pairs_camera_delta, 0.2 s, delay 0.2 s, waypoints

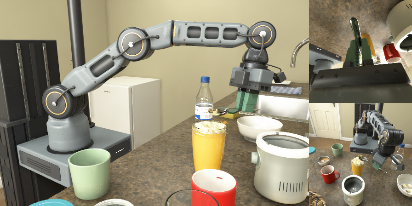R 249 10 675, -15 98 13, 51 19 -84, 10. Camera 336, -1 -97 -24

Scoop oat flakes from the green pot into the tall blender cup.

position x=+1 y=-16 z=-10 rotation rx=+4.9 ry=+4.6 rz=-8.8 grip=-10
